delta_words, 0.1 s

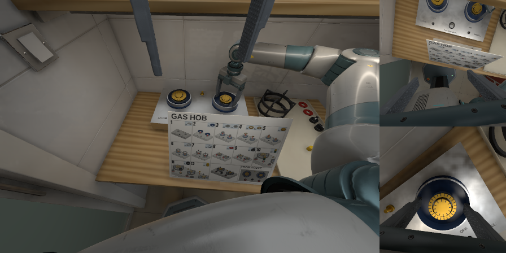R 204 488 554, 0 100 0, 66 0 -75, 110. L 20 90 196, 1 100 0, 96 -1 27, 128. Base. Camera 585, 0 80 60, 100 0 0

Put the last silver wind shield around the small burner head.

R right 1 down 5 tipaway 0 open 2 L right 0 tipaway 0 B500500500
